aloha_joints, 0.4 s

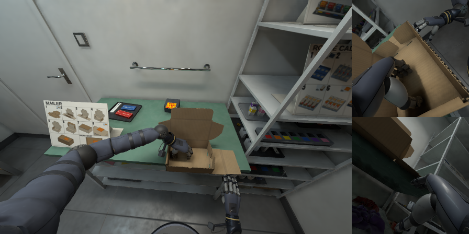R joints -9 32 -52 73 -116 -75 149, 397 -242 719, 93 -4 -37, 37 -2 93, 96, tips 15 -12 123, 21 106 124, 4 106 125, -13 107 121, -28 105 102. L joints 55 28 -77 87 83 -53 -41, 486 5 817, 1 -1 -100, -2 100 -1, 63, tips 16 -8 124, 21 -85 126, 4 -85 125, -12 -86 122, -27 -88 109. Torso joints 722. Base. Head 5 42. Camera 131 7 1441, 74 6 -67, 9 -100 0
[0.955, 0.481, -1.341, 1.516, 1.444, -0.930, -0.714, 0.65, 0.016, -0.008, 0.124, 0.021, -0.085, 0.126, 0.004, -0.085, 0.125, -0.012, -0.086, 0.122, -0.027, -0.088, 0.109, -0.156, 0.554, -0.914, 1.268, -2.016, -1.318, 2.597, 1.00, 0.015, -0.012, 0.123, 0.021, 0.106, 0.124, 0.004, 0.106, 0.125, -0.013, 0.107, 0.121, -0.028, 0.105, 0.102, 0.722, 0.000, 0.000, 0.000, 0.085, 0.730]

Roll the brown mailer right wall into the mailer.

[0.942, 0.478, -1.347, 1.492, 1.447, -0.924, -0.737, 0.63, 0.015, -0.009, 0.124, 0.021, -0.084, 0.125, 0.004, -0.085, 0.125, -0.012, -0.086, 0.122, -0.027, -0.088, 0.109, -0.230, 0.682, -0.856, 1.587, -1.884, -1.163, 2.412, 1.00, 0.015, -0.012, 0.123, 0.021, 0.106, 0.124, 0.004, 0.106, 0.125, -0.013, 0.107, 0.121, -0.028, 0.105, 0.102, 0.721, 0.000, 0.000, 0.000, 0.085, 0.730]
